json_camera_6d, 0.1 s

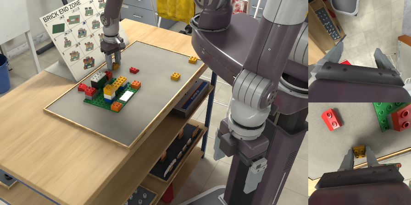R -183 -174 1500, -1 79 62, -70 44 -56, 37. L 178 149 733, -1 78 62, 49 55 -68, 94. Base. Camera 832, 1 -78 -62
{"right": {"position": [-0.183, -0.174, 1.500], "rotation": [0.712, 0.438, -0.549, -0.702, 0.438, -0.561], "gripper": 0.037}, "left": {"position": [0.178, 0.149, 0.733], "rotation": [0.872, -0.299, 0.388, 0.490, 0.549, -0.677], "gripper": 0.094}, "base": [0.000, 0.000, 0.000]}

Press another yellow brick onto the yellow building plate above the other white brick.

{"right": {"position": [-0.182, -0.174, 1.500], "rotation": [0.712, 0.438, -0.549, -0.702, 0.438, -0.561], "gripper": 0.034}, "left": {"position": [0.178, 0.149, 0.733], "rotation": [0.872, -0.299, 0.389, 0.490, 0.549, -0.677], "gripper": 0.094}, "base": [0.000, 0.000, 0.000]}
